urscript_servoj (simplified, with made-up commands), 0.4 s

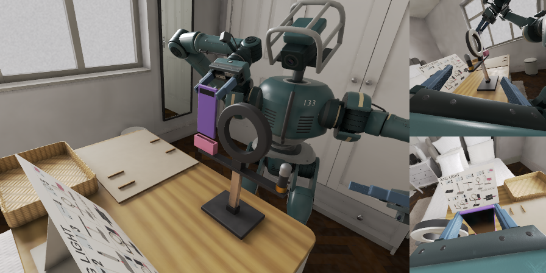R joints 152 44 -105 127 -100 95 95, 421 -201 1156, 83 -30 -47, -34 -94 -2, 70. L joints 95 70 -105 93 11 67 -136, 460 211 1004, 4 -100 9, -84 -8 -53, 110. Torso joints 260. Base. Camera 995 42 1334, -82 -35 -45, -42 91 4
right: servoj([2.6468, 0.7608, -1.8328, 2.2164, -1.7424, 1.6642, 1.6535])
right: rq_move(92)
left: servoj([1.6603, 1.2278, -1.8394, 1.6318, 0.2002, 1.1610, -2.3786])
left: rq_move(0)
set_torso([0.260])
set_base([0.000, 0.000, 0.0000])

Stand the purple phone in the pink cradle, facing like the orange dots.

right: servoj([2.6354, 0.7654, -1.8408, 2.2474, -1.7701, 1.6614, 1.6863])
right: rq_move(120)
set_base([0.000, 0.000, -0.0001])
